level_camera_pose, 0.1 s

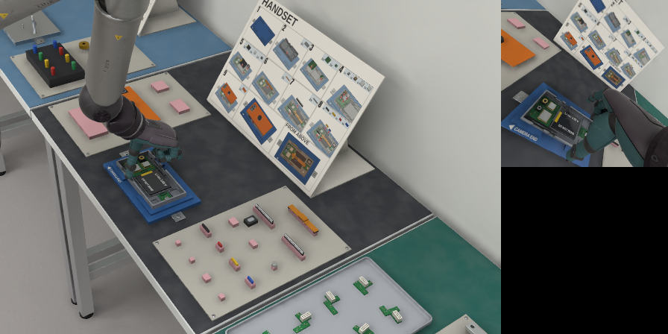R -131 904 1063, 0 100 0, 82 0 58, 72, tips 15 -12 123, 15 105 124, 6 43 78, -10 40 66, -22 39 60. Base. Camera 979, 5 64 76, 100 -7 0
R467726516500600500582500558072t500500500i500500500m500500500r500500500l500500500 B500500500

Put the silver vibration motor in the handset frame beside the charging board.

R467726516500600500582500558070t500503501i499498501m500500497
